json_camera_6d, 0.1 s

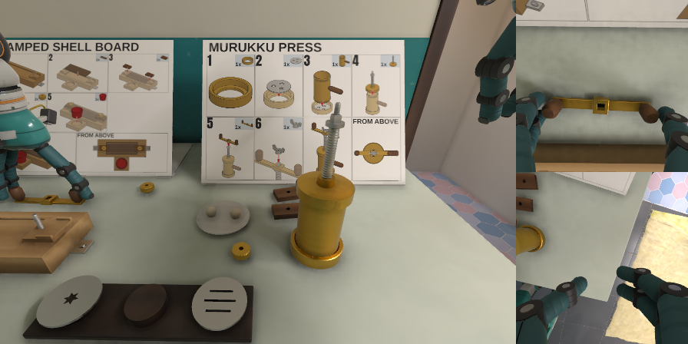R 281 -73 271, 0 88 48, 95 -15 27, 34, tips 0 -26 145, 12 25 147, -12 25 146. L -386 34 438, 0 87 48, 100 3 -4, 126, tips 0 75 145, 12 -74 147, -12 -74 147. Base. Head 1 29. Camera 266, 0 -88 -48
{"right": {"position": [0.281, -0.073, 0.271], "rotation": [-0.308, -0.453, 0.837, 0.952, -0.150, 0.269], "gripper": 0.034, "thumb": [0.000, -0.026, 0.145], "index": [0.012, 0.025, 0.147], "middle": [-0.012, 0.025, 0.146]}, "left": {"position": [-0.386, 0.034, 0.438], "rotation": [0.052, -0.483, 0.874, 0.999, 0.028, -0.044], "gripper": 0.126, "thumb": [0.000, 0.075, 0.145], "index": [0.012, -0.074, 0.147], "middle": [-0.012, -0.074, 0.147]}, "base": [0.000, 0.000, 0.000], "head": [0.022, 0.502]}

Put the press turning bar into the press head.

{"right": {"position": [0.281, -0.073, 0.271], "rotation": [-0.308, -0.453, 0.837, 0.952, -0.150, 0.269], "gripper": 0.033, "thumb": [0.000, -0.026, 0.145], "index": [0.012, 0.025, 0.147], "middle": [-0.012, 0.025, 0.146]}, "left": {"position": [-0.386, 0.035, 0.438], "rotation": [0.052, -0.484, 0.874, 0.999, 0.029, -0.043], "gripper": 0.126, "thumb": [0.000, 0.073, 0.145], "index": [0.012, -0.072, 0.147], "middle": [-0.012, -0.072, 0.147]}, "base": [0.000, 0.000, 0.000], "head": [0.022, 0.502]}
